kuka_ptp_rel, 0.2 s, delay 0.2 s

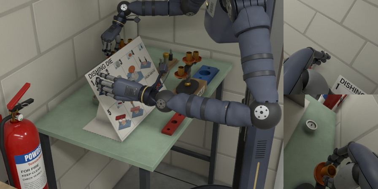R joints 7 44 -1 81 74 -66 -56, 489 -417 140, 0 0 -100, 73 69 0, 18, tips 15 30 123, 23 63 124, 5 63 123, -10 40 61, -21 40 55. L joints -9 41 -23 113 19 7 82, 475 133 304, 36 -91 -18, -90 -29 -32, 96, tips 15 12 123, 21 -106 124, 4 -106 125, -13 -107 122, -28 -104 102. Torso joints 943. Base. Camera 450 1397 989, -5 -86 -51, -100 6 -2

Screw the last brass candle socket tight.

R: PTP_REL {A1 -3.25, A2 -6.57, A3 3.81, A4 7.73, A5 -22.02, A6 -0.50, A7 27.68}
R: GRIP(1.0)
L: PTP_REL {A1 -0.16, A2 0.02, A3 0.12, A4 0.17, A5 0.00, A6 -0.02, A7 -0.03}
